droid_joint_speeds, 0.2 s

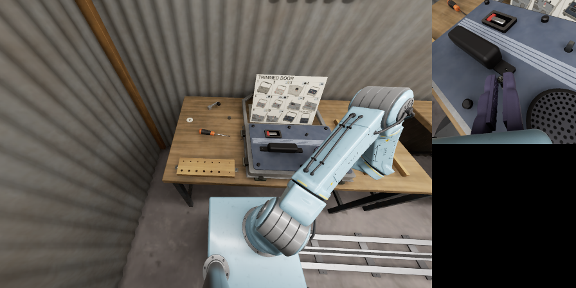R joints 41 55 -34 110 -60 -123 -125, 392 -316 152, 67 64 -38, 69 -73 0, 8. Torso joints 565. Base. Head 0 55. Camera 12 184 741, 57 0 -82, 0 -100 0

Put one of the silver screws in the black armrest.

[0.01, 0.20, 0.10, -0.04, 0.13, 0.06, -0.13, 1.00, 0.000, 0.000, 0.000, 0.00, 0.00, 0.00]
